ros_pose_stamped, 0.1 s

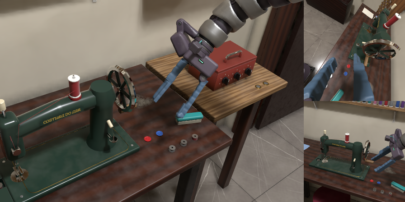R 602 329 952, 3 68 -73, 79 43 44, 66. Camera 34 846 1553, 59 -51 -62, -60 -80 9
pose: {position: {x: 0.6023, y: 0.3285, z: 0.9519}, orientation: {x: -0.414, y: -0.834, z: -0.334, w: 0.146}}
gripper: {position: 0.0662}

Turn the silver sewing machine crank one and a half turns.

pose: {position: {x: 0.6304, y: 0.3079, z: 0.9483}, orientation: {x: -0.459, y: -0.791, z: -0.374, w: 0.158}}
